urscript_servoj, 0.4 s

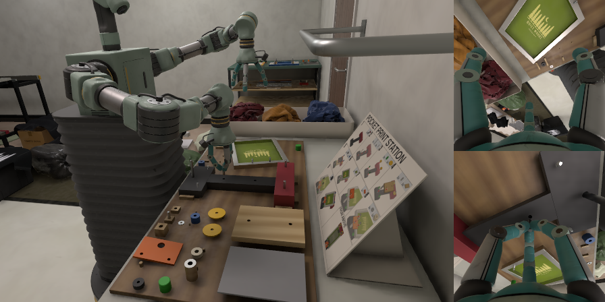R joints 80 33 -89 113 -135 108 100, 440 -124 90, 0 0 -100, -58 81 0, 2, tips 0 -8 146, 8 5 146, -8 5 146. L joints 107 46 -88 102 -120 127 -77, 478 244 300, 0 0 -100, 0 -100 0, 142, tips 0 82 147, 71 -41 147, -71 -41 147. Torso joints 332. Base. Camera 656 -984 521, -21 90 -39, 98 20 -6
servoj([1.3938, 0.5836, -1.5607, 1.9775, -2.3486, 1.8796, 1.7460]) # right
rq_move(251) # right
set_thumb([0.000, -0.008, 0.146]) # right
set_index([0.008, 0.005, 0.146]) # right
set_middle([-0.008, 0.005, 0.146]) # right
servoj([1.8644, 0.7997, -1.5315, 1.7779, -2.0997, 2.2090, -1.3450]) # left
rq_move(0) # left
set_thumb([0.000, 0.082, 0.147]) # left
set_index([0.071, -0.041, 0.147]) # left
set_middle([-0.071, -0.041, 0.147]) # left
set_torso([0.332])
set_base([0.000, 0.000, 0.0000])

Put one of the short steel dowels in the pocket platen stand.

servoj([1.3724, 0.5843, -1.5681, 1.9780, -2.3656, 1.8652, 1.7548]) # right
rq_move(252) # right
set_thumb([0.000, 0.005, 0.138]) # right
set_index([-0.009, -0.005, 0.134]) # right
set_middle([0.010, -0.004, 0.134]) # right
set_base([0.000, 0.000, 0.0002])
